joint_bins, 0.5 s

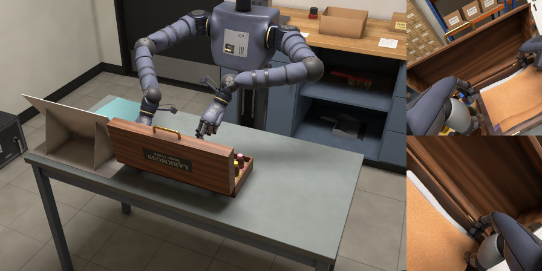R joints 84 20 -101 64 -125 49 -134, 729 -116 867, 8 -14 -99, 97 22 5, 35, tips 14 21 124, 24 72 125, 6 71 125, -10 40 66, -21 39 60. L joints 92 40 -99 101 52 -56 84, 624 109 952, 8 -24 -97, -100 -7 -7, 30, tips 15 -24 124, 24 -69 126, 6 -69 125, -10 -41 66, -21 -39 60. Torso joints 670. Base. Camera 1839 814 1885, -72 -42 -56, -49 87 -1

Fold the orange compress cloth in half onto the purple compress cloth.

127 128 128 127 129 126 126 94 128 128 128 128 128 128 128 128 128 128 128 128 128 128 128 128 128 128 128 128 128 128 80 128 128 128 128 128 128 128 128 128 128 128 128 128 128 128 128 128 128 128
